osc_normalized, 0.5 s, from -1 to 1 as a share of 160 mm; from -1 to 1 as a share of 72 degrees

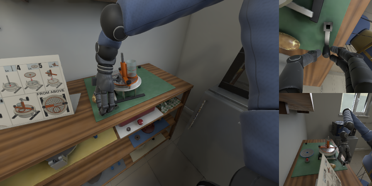R 488 98 58, -15 28 -95, -86 -51 -1, 25, tips 0 -24 176, 15 24 178, -15 24 178. Base. Camera 140 -20 388, 78 -15 -61, -20 -98 0

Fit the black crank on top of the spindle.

[0.000, 0.000, 0.000, 0.000, 0.000, 0.000, 1.00, 0.000, 0.114, -0.064, 0.000, -0.084, -0.037, 0.000, -0.090, -0.040, 0.000, 0.000, 0.000]
